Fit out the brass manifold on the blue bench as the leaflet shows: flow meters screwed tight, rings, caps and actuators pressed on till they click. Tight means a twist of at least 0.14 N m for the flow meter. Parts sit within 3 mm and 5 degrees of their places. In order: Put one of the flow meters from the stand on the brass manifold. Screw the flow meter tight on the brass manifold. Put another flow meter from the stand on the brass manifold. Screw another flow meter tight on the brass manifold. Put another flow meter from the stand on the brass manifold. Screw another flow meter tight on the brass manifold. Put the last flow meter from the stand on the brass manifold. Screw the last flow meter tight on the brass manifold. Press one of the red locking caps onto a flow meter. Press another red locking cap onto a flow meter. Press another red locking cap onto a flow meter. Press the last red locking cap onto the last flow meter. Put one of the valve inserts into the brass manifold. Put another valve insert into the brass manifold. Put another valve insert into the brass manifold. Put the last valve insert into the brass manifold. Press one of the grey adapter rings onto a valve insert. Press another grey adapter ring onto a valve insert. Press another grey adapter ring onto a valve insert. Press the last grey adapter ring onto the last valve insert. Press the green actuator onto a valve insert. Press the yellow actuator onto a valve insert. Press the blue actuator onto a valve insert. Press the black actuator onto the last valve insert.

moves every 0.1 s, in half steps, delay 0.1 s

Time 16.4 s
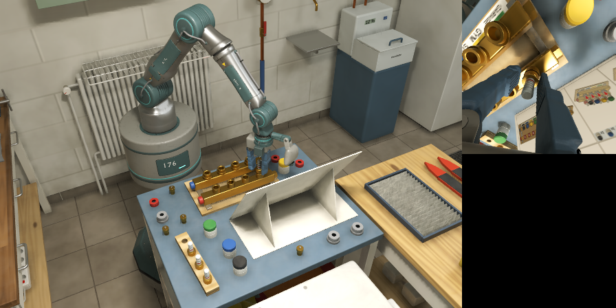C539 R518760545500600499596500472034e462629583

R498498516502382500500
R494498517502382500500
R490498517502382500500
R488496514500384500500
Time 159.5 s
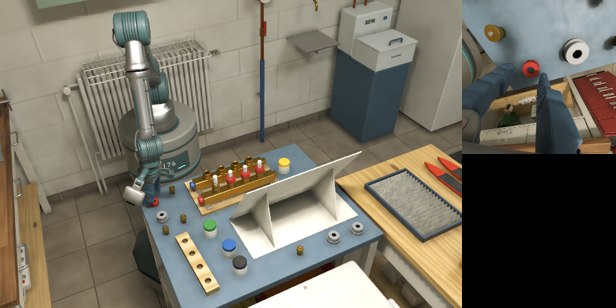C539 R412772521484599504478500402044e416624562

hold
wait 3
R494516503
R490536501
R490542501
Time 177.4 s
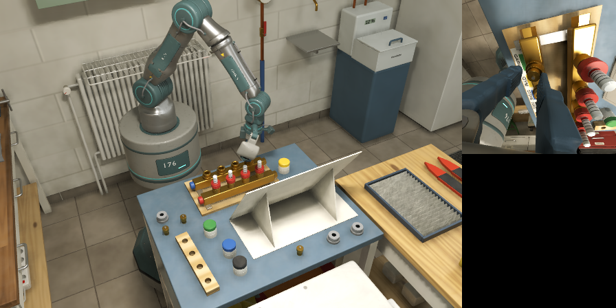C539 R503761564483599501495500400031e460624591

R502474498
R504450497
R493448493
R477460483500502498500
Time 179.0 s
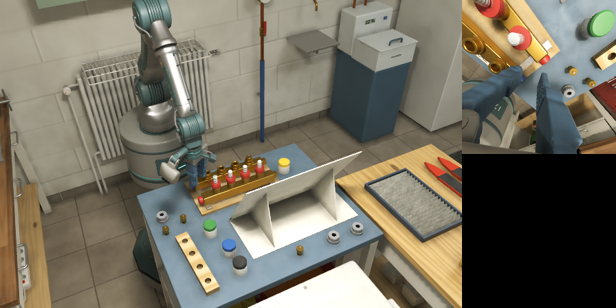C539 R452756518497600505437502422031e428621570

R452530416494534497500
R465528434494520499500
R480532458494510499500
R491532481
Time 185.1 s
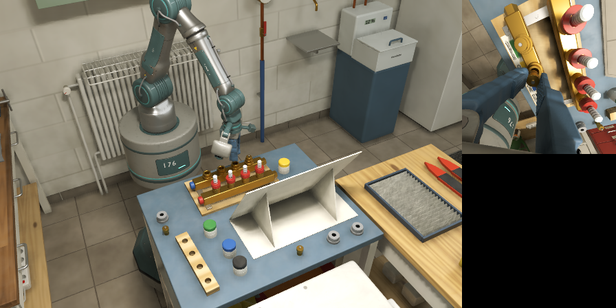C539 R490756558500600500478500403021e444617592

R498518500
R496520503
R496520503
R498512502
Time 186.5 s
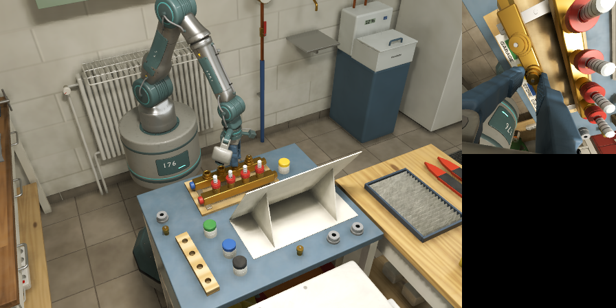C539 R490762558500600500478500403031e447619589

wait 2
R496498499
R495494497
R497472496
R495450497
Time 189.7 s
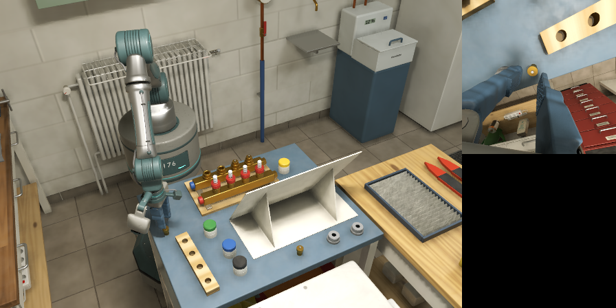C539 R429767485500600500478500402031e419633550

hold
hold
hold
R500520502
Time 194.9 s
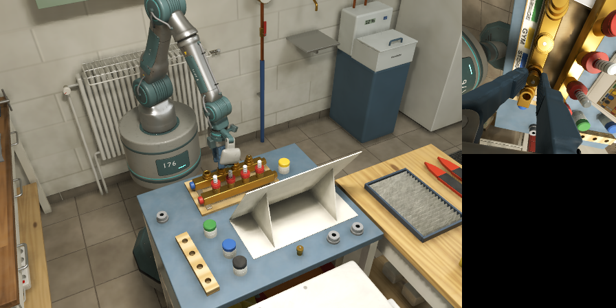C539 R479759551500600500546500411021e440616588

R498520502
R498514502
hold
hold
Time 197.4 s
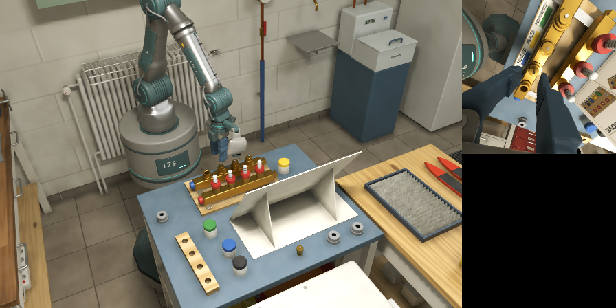C539 R481749553500600500568500427031e434613594

R528486530500458500500
R528490528500456500500
R522492525500454500500
R522486527500462500500
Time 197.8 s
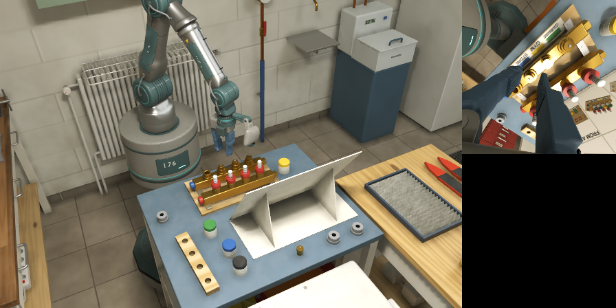C539 R486747559500600500588500453031e436612597

R524478529500472498500
R515482520
R503492508502496500500
hold
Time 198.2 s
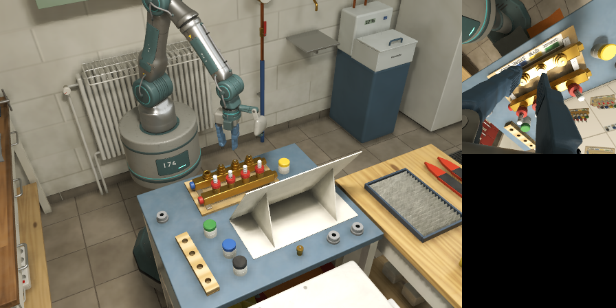C539 R490744563500600500594500465031e435612600

hold
hold
B500504500
B500511500
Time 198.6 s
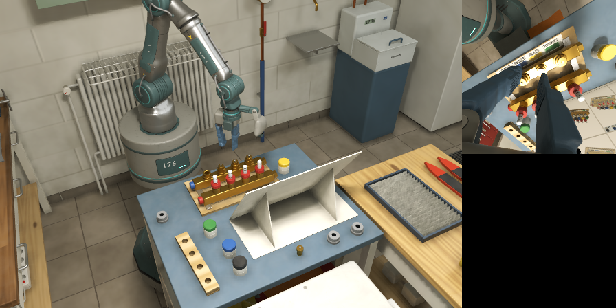C539 R490744563500600500594500465031e436612600

R500498502 B500520500
B500528499
B500536499
B501543499
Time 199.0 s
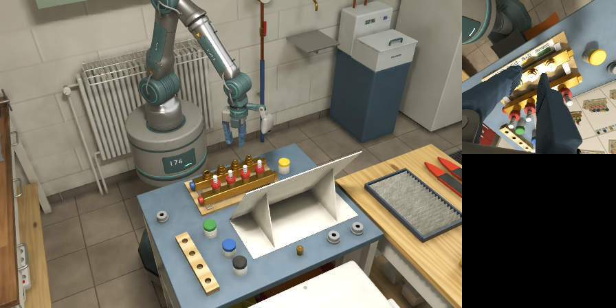C539 R500744567500600501594500465031e446612605

B501549499
B500555499
B500560500
B501564500
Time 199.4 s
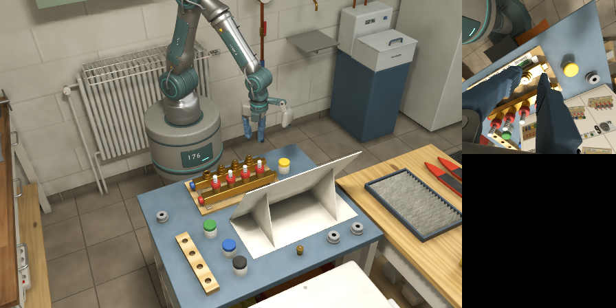C539 R521744577500600500594500465031e467612615

B501568499
B501570498
B501571499
B500572499
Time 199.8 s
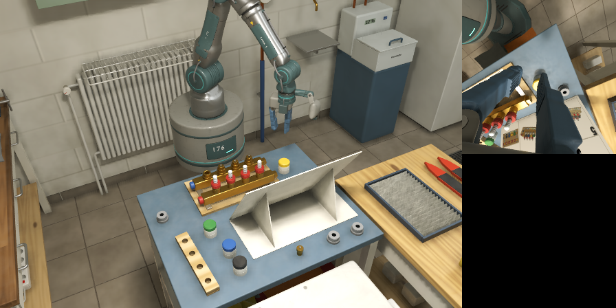C539 R548744590500600500593500464031e494612627

B500571499
B501569499
B501567499
B500564499
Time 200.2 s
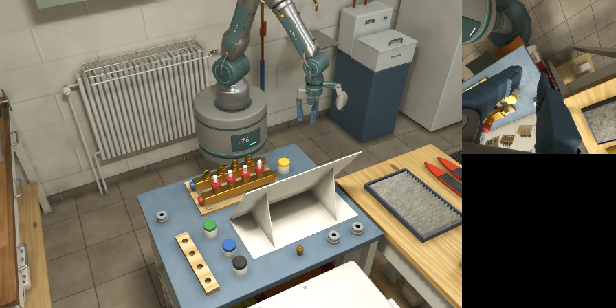C539 R575744603500600500593500464031e521612640

B500559499
B501553499
B501547499
B500541500
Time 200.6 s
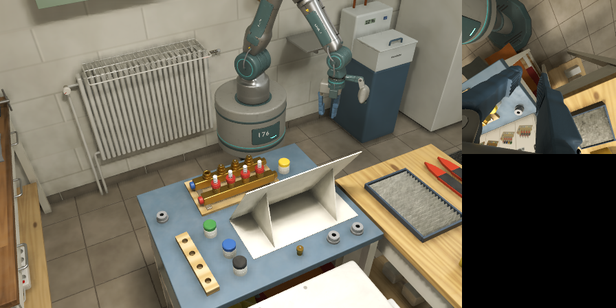C539 R596744612500600500593500464031e542612650

B500534500
B500526499
B500518499
B500509500
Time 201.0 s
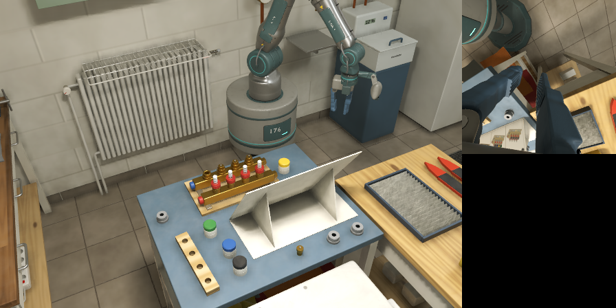C539 R607744617500600500593500464031e552612655

B500503499
B500503494
B500506487
B501510479
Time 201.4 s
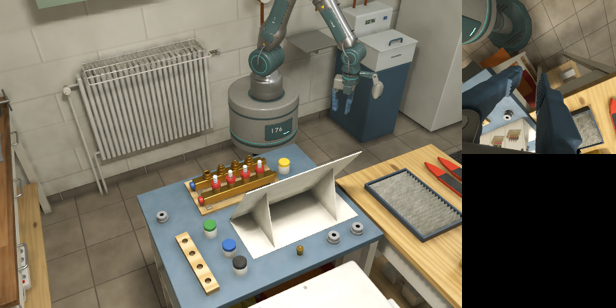C539 R607744617500600500593500462031e554612656

B501514472
B500518466
B500521459
B501524453
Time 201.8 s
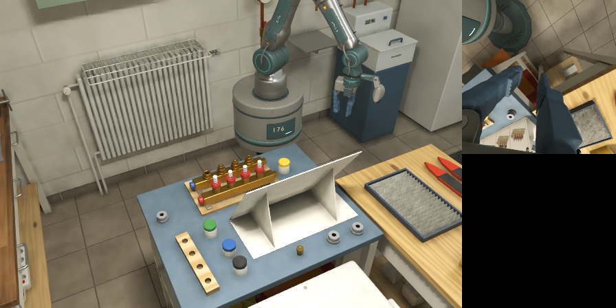C539 R607744611500600500588500453031e558612655

B502527447
B502530442
B502533437
B502536432
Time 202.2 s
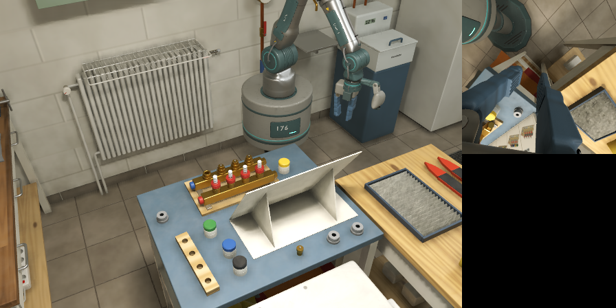C539 R606744602500600500579500439031e565612654

B502537428
B502539424
B503541421
B503542419
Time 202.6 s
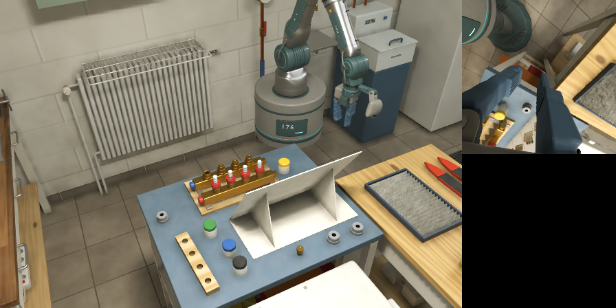C539 R602744592500600500563500422031e574612651

B503543417
B503543416
B504544415
B504544415
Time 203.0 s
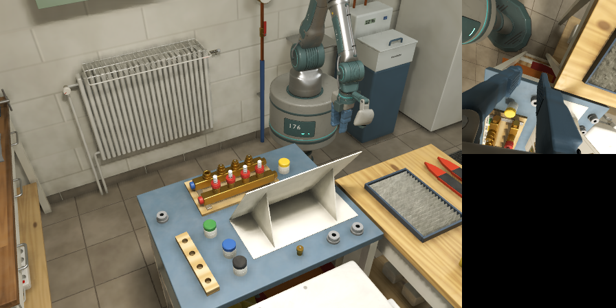C539 R595744581500600500542500409031e583612645

B503544415
B503543417
B503542419
B503541421
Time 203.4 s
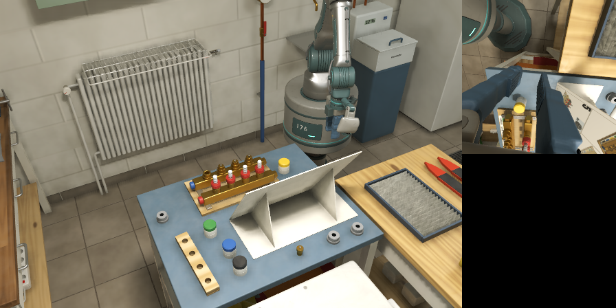C539 R586744572500600500518500402031e590612638

B503539423
B503537427
B503536431
B502534436
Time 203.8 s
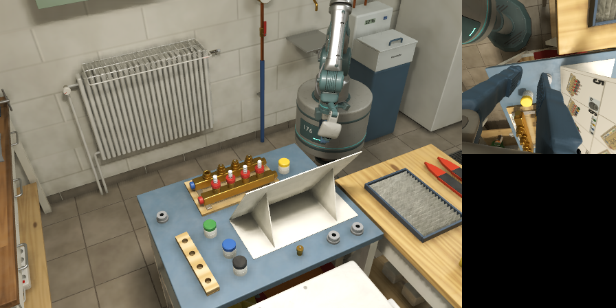C539 R575744566501600500496500400031e594612629

B501531441
B501527446
B501525451
B501522457
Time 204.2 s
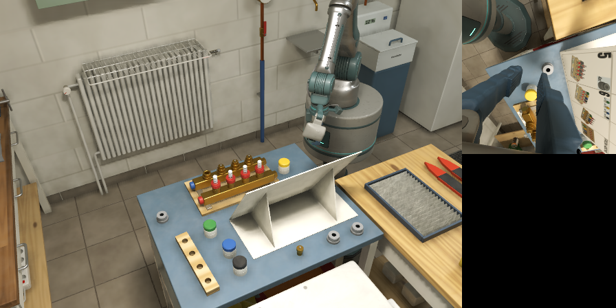C539 R567744564501600500479500402031e596612623

B501519464
B501515471
B500511478
B500508485
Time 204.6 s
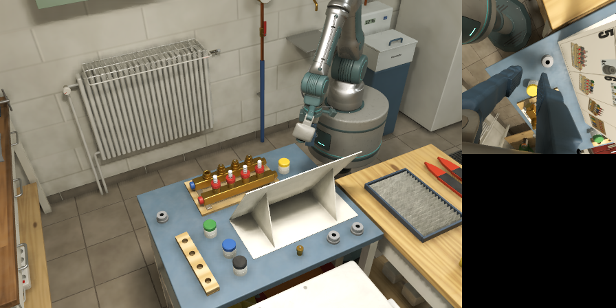C539 R562744563501600500470500405031e596612619

B500504492
hold
hold
hold
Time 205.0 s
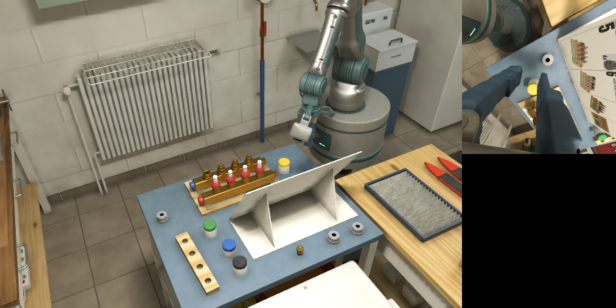C539 R561744563500600500469500405031e596612619

hold
R507474493500494500500
R513450480500484502500
R525438458500468502500
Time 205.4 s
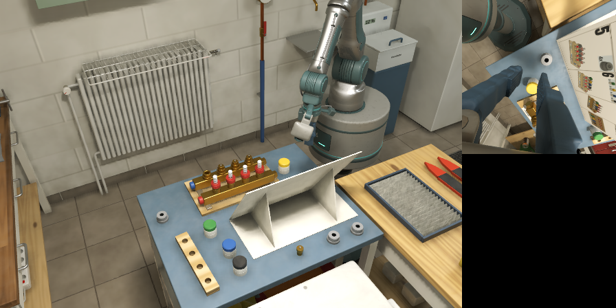C539 R563739560500600500474500403031e599611621

R536440437500454502500
R541440414501442504500
R541440402501434504500
R535436398498432502500
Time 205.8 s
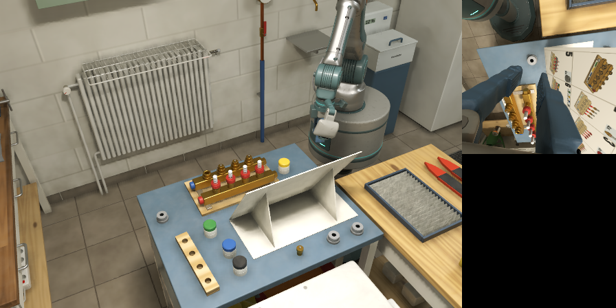C539 R571726543497600500515501401031e602611617

R525432400498432502500
R513426399498432500500
R504430398498430500500
R499444401500432498500
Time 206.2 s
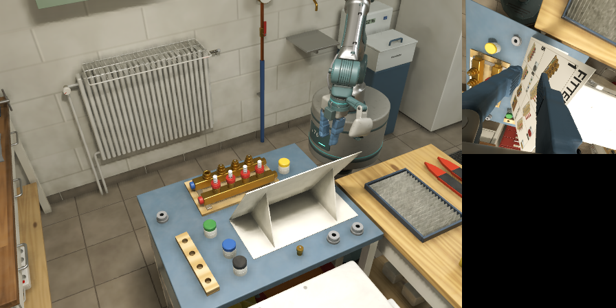C539 R575711521496600498563501422031e602615608

R499462403499434496500
R503486405501434496500
R507510404503432495500
R509536400506428497500
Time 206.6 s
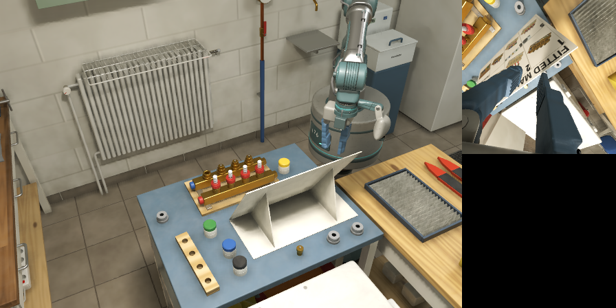C539 R576707499499600499593500463031e599624590

R508556398508424497500
R503574405506426499500
R492584414504434499500
R478588430502444500500
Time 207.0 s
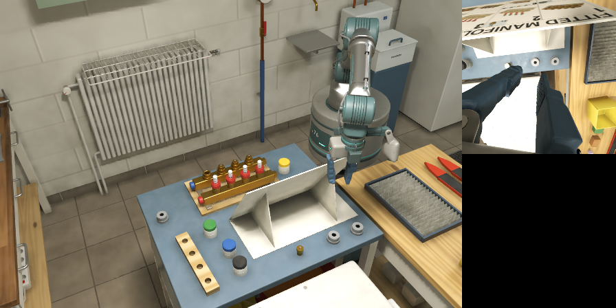C539 R577722478500600504599500516031e597646568

R462592447502452500500
R446596461498462500500
R431600471496470499500
R423598484494478499500
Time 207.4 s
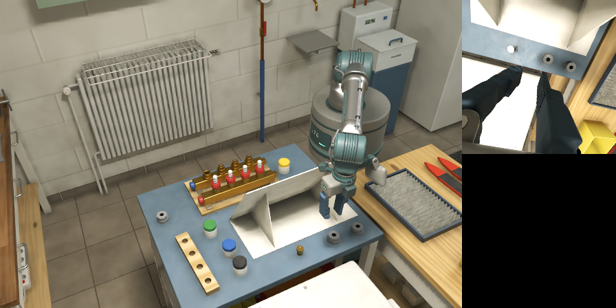C539 R566743467499600504589499545031e590667556

R420594493494484499500
R431582499494490499500
R444572504496494499500
R462554505
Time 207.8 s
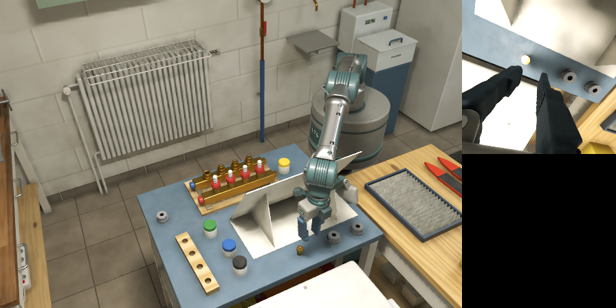C539 R552761465500600501584499554031e582680554

R481538507498500500500
R493518505
hold
hold
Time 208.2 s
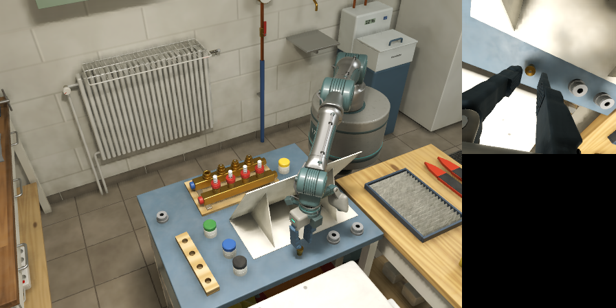C539 R549767466500600501584499554031e580683553

hold
hold
hold
R503494506
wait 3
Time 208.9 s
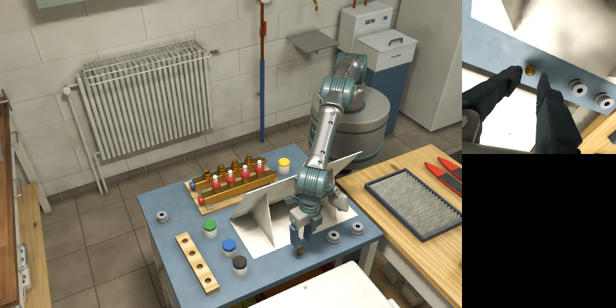C539 R549766466500600500584500554031e580683554

R496520503
R494542501
R496550501
R500540502498500500500
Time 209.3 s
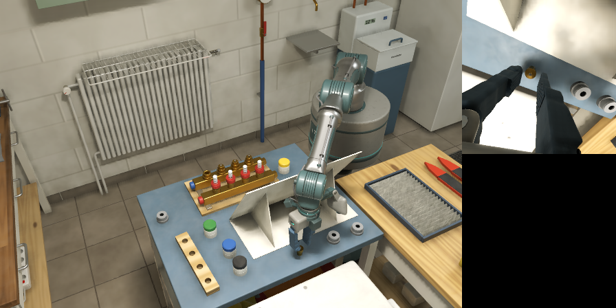C539 R548773465500600501584499554031e579689553

R499520504
R496502503
R498496502
hold
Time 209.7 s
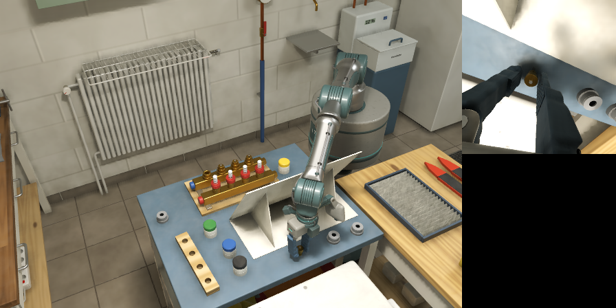C539 R547777465500600500584500554031e579690552

hold
R501496504500500500481
R501496504
hold
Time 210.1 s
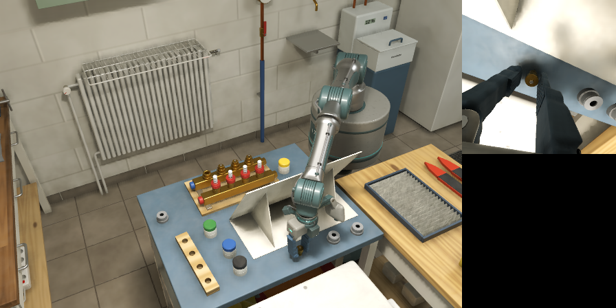C539 R547777465500600500584500554031e579691552

hold
hold
hold
hold
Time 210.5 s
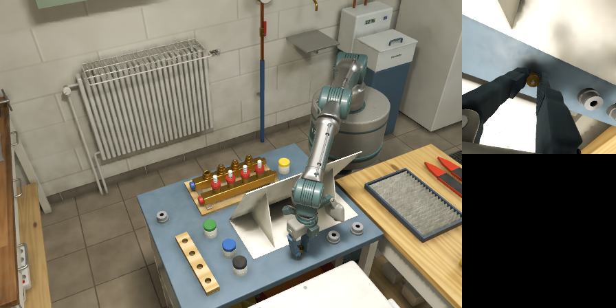C539 R547777465500600500584500554021e579691552

hold
R508468503
R516436502
R528404500502500502500
R536392501
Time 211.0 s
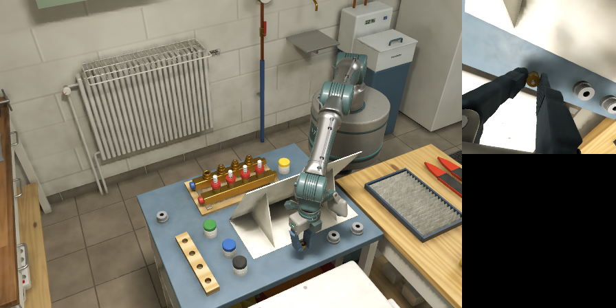C539 R550766464500600500584500554021e581684553

R531384504
R519380509
R500380518500502500500
R481382527498504498500
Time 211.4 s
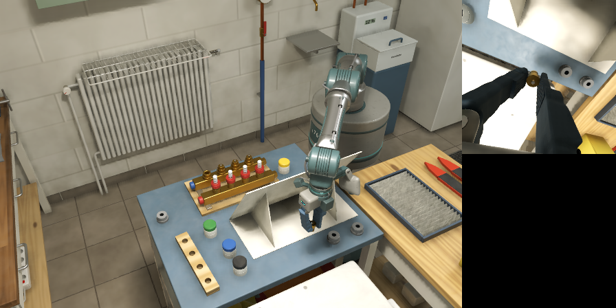C539 R554741465499600501585500553021e584673556

R462384535495504497500
R449388543494506497500
R442394550494508497500
R439404555495508497500
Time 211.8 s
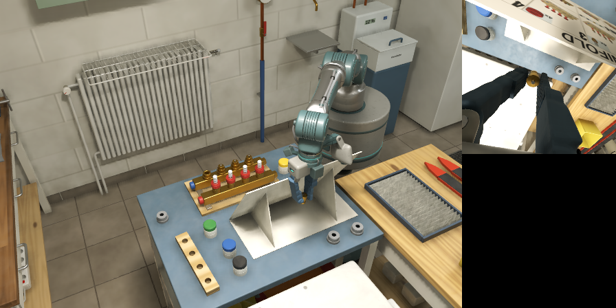C539 R544717473502600496587500550021e579661563

R441424554498512498500
R445446554498518500500
R446474560502522502500
R440498567504522501500
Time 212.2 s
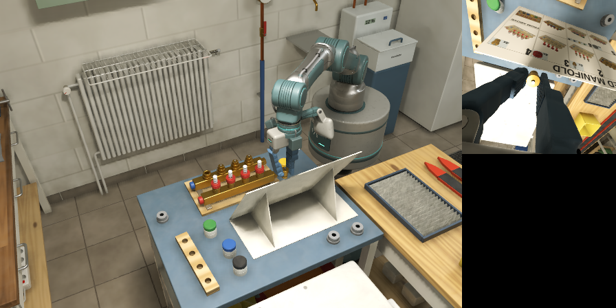C539 R531706484502600495592500539021e574653571

R431520574504516501500
R422534583502508502500
R419544588
R419548590500502500500
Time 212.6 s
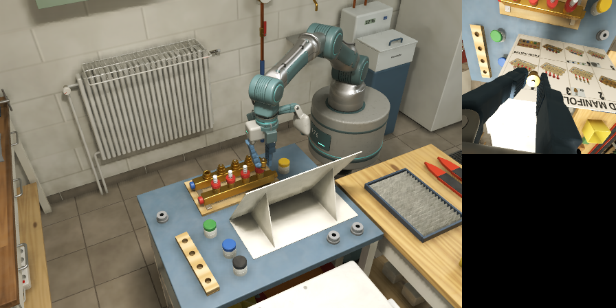C539 R514713501501600497595500531021e568645581

R421550587502504502500
R421552585504506501500
R421554585504508501500
R421558585504512501500
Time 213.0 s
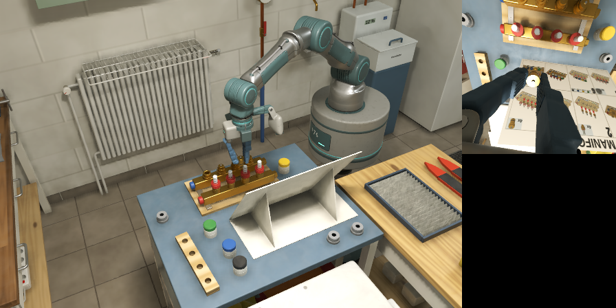C539 R496725519501600499596499527021e559645588

R423558585502516502500
R422560581502518502500
R424562579502522502500
R427564574500526502500
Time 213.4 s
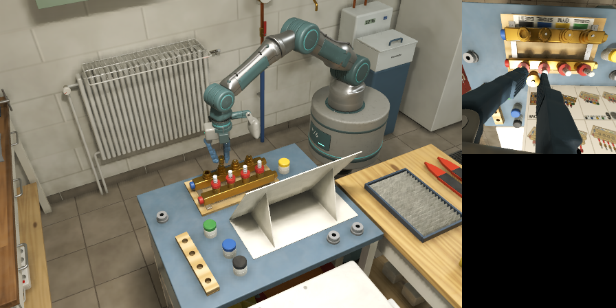C539 R479739536501600500599499514021e549650594

R438562563500526502500
R450556551500522502500
R468546533500516502500
R484534518498508502500
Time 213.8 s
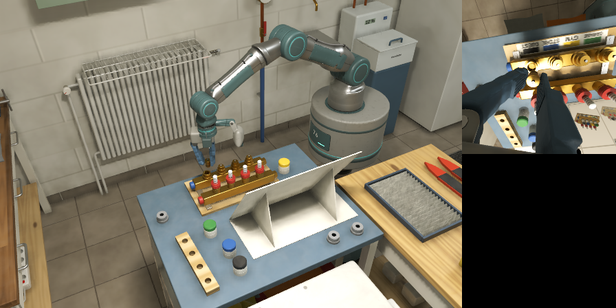C539 R467752546501600500600499497021e541656597

R495518509
hold
hold
R502496500
R502498500
